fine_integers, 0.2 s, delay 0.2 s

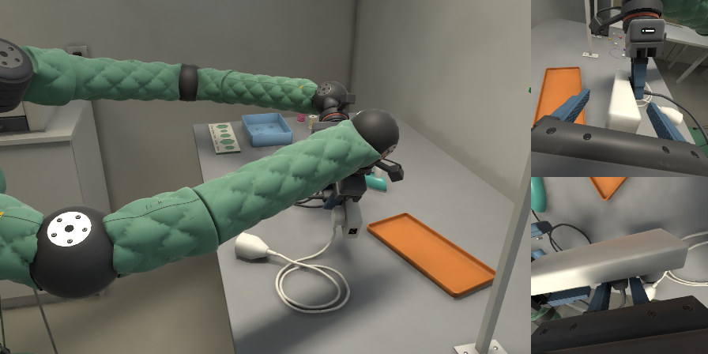R 809 368 135, -41 33 -85, 36 -79 -49, 30. L 819 443 164, 37 -80 -48, -91 -41 -1, 100. Camera 1001 -460 610, -33 83 -46, 93 37 0
80927,36816,13461,-25765,-6486,4590,3012,81907,44293,16440,19414,-12618,11614,10040

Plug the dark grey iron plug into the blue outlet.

80986,36879,13470,-25875,-6381,4550,0,82034,44538,16217,18785,-14596,12484,10040
